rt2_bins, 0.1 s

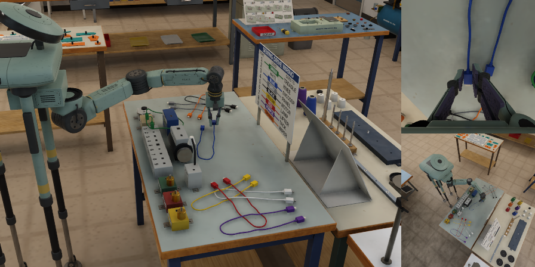R 867 120 51, 2 13 -99, -99 15 0, 18. Base. Camera 468 -1781 1060, 15 86 -49, 99 -17 1

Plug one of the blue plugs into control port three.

0 128 128 139 128 128 128 237 128 128 128
